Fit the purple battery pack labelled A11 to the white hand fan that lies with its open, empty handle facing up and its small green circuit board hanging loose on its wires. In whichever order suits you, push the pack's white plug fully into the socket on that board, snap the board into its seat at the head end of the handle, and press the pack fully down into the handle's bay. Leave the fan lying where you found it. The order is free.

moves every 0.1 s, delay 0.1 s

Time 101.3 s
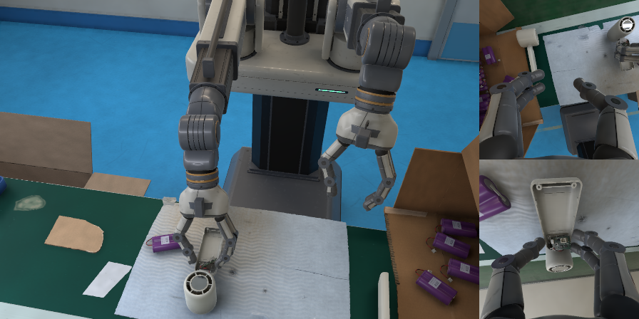C544 R481679368503589454599491489038t500471645i512528647m488524646e483623421 L544637371486591462410505544045t500531645i512470646m488470646e558589417

R499499501t500505500i500494499
R499498501m500498500
R498498501i500493498
hold
R499499501i500494499
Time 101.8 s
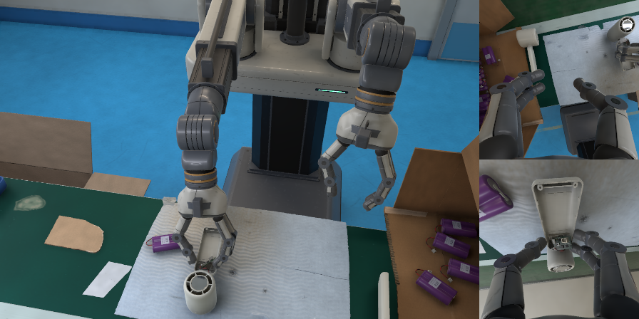C544 R480679368503589454599491489037t500472646i512528647m488523646e482623421 L544637371486591462410505544045t500531645i512470646m488470646e558589417

R499499501
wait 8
Rt500502500i500497500
Rt500501500i500499500m500500501
Rt500498500i500501500m500502500
Rt500497500i500503500m500503500
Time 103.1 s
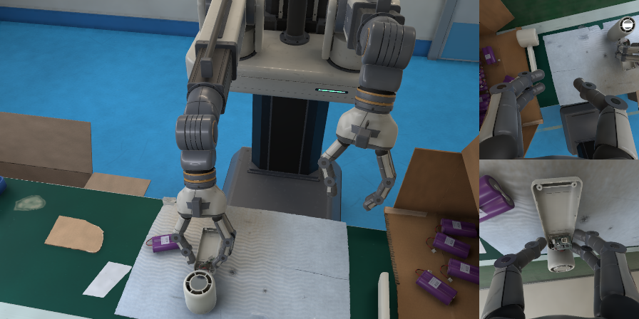C544 R480679369503589454599491489037t500472646i512529647m488523647e482624422 L544637371486591462410505544045t500531645i512470646m488470646e558589417

Rt500496500i500504500m500505500
Rt500495500i500505500m500508500
Ri500502500
Ri500500499
Ri500499500
